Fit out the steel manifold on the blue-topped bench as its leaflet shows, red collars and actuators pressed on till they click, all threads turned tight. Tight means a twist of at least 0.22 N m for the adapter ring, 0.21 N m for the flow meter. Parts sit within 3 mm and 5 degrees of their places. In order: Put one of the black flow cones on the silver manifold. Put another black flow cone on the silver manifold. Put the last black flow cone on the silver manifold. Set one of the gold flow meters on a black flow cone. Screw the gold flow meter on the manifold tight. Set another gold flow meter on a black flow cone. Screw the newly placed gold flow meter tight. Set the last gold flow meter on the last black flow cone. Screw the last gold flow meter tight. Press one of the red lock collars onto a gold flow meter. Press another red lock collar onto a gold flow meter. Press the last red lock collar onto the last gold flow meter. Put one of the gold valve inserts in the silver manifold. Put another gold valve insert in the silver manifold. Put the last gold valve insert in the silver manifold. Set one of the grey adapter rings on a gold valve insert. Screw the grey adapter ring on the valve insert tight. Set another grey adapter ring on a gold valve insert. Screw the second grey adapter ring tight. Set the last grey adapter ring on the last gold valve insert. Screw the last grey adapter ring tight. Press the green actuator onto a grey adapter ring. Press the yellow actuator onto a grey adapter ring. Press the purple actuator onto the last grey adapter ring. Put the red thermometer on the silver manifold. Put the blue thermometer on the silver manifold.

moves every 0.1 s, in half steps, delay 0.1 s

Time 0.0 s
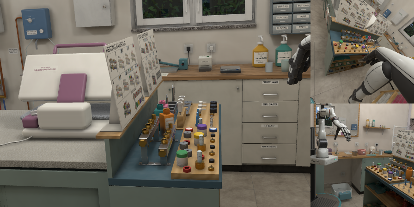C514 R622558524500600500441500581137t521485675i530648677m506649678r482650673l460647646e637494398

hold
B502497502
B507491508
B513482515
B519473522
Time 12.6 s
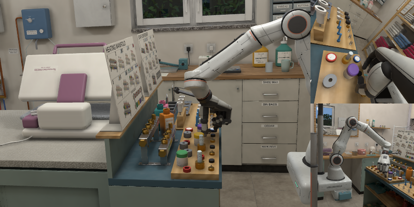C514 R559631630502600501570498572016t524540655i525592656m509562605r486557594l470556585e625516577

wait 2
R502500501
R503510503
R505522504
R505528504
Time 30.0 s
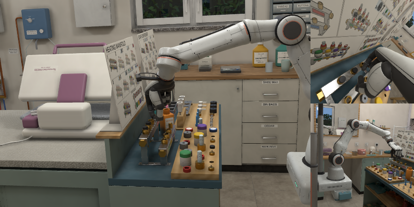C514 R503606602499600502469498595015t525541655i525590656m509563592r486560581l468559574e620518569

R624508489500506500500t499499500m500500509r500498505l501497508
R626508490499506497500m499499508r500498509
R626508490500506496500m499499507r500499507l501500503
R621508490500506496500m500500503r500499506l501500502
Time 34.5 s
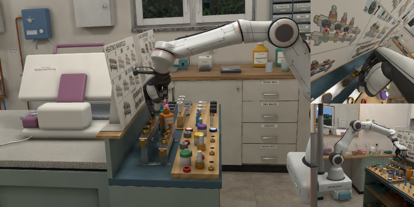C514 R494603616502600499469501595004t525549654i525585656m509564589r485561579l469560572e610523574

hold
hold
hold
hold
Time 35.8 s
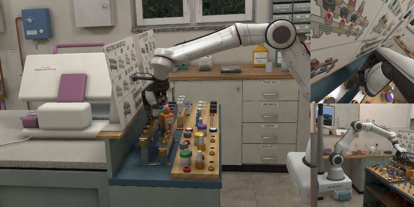C514 R493610616500600499469501595004t524549654i525585656m509564589r485561579l469560572e609523574

hold
hold
R502498501500498500500t501508497i502491496
Rt499500500i500499500
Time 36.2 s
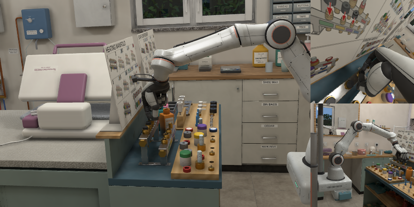C514 R493610616500600499469501595004t524549654i525585656m509564589r485561579l469560572e609523574

R502496501500498500500t500499500i500501500
R503494499500498500500t500498500i500502500
R504480500500498500500t501498499i500502499
R509464504500496500500t500498500i499503500
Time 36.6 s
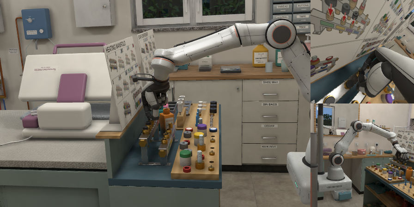C514 R493608616501600499467501595008t524547654i525587656m509564589r485561579l469560572e610523574

R530460517500486500500t500494500i499506500m500499506r500498505l501497503
R550466530500476500500m500499508l500498503
R559468536499472502500m500500508r501496506l500498506
R558470533499472502500t500499501m500500508r500499507l501499504
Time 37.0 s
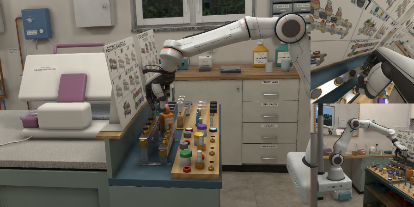C514 R502601622500600499453501588016t524541654i524593656m509563597r486558584l468558576e622517575

R549478527500478500500m500499507l502497505
R537482520500484500500m500500503r500500506l502498505
R520490510m500500503r500500503
Rm500500502r500500503
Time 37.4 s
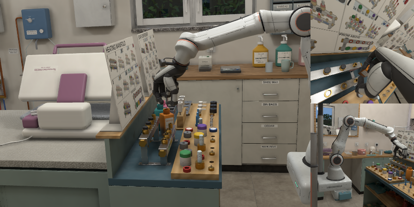C514 R510597626500600499442501582016t524541655i524593656m509563603r486557592l470555582e631514575

Rr500500502l500500502
hold
Ri500500501m500500501
Rt500496505i500504506m499500506l500501501
Rt500481517i499522519m498502528
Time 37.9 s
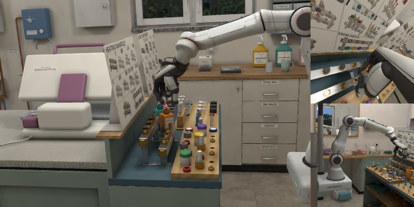C514 R510597626500600499442501582016t524541655i524594657m509562605r486557594l470555584e631514575

Rt501466522i501540521m497531559
Rt498454515i507546512m499576564
Rt499464504i506530501m501573541
Rt497480498i508510498m502549511
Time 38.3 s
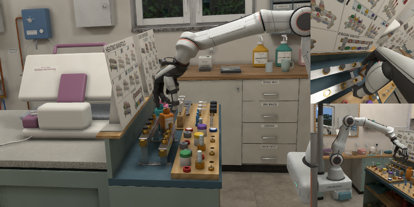C514 R510597626500600499442501582107t523499678i528642679m506612675r486557594l470556585e631514575

Rt498491498i505503499m502523500
hold
Ri501507498
R502498501500498500500t500504501i500501499m500496500
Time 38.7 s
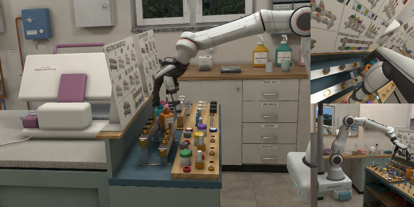C514 R510597626500600499442501582137t521485675i534644678m509648678r486557594l470556585e631514575

R507500503500496500500t500509502i500494500m500489500
R515502506500494500500t500514501i500488500m500488500
R518502508502494501500t500513501i500488500m500488500
R516500509502494501500t500510500i500489500m500488500
